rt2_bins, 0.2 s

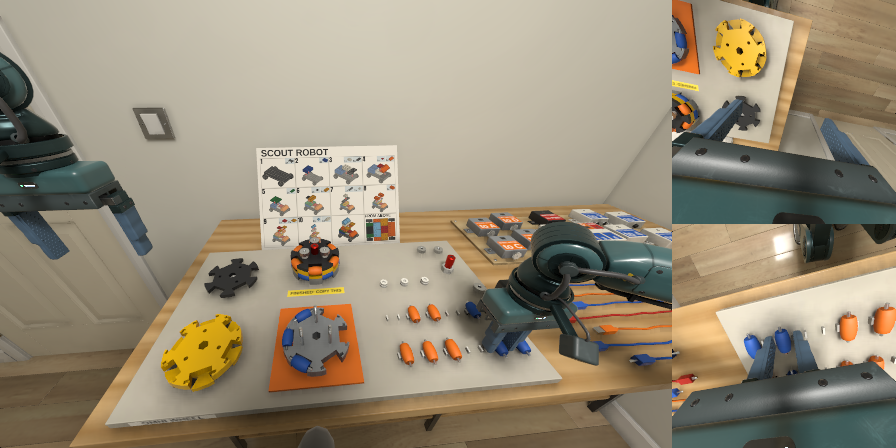R 322 -310 36, 1 0 -100, -1 100 0, 27. L 402 322 222, 0 0 -100, 0 100 0, 110. Base. Head -4 32. Camera 119 -6 426, 84 -6 -53, -7 -100 0

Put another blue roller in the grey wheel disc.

0 128 129 135 128 128 126 231 128 128 128 128 128 128 0 128 128 128 128 128
